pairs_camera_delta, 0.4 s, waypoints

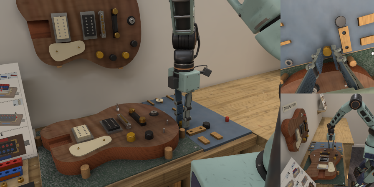R 148 92 786, 5 93 36, 44 31 -84, 24. Base. Camera 412, -5 -93 -36

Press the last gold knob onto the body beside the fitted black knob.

position x=-1 y=-20 z=-8 rotation rx=+0.1 ry=+0.0 rz=+0.0 grip=-9 | base forward=+0 left=+0 turn_left=+0.0
